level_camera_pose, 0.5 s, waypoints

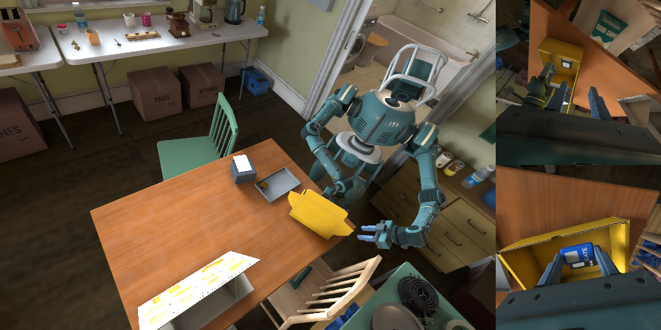R 582 1067 664, 0 100 0, 82 0 -57, 57. L 650 931 468, -44 81 39, -57 8 -81, 40. Base. Camera 1147, 12 76 64, 99 -16 0
R645767416500600500582500443057 L663733367456581539443508419040 B500500500

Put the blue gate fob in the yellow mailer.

R645782416500600499582500443052
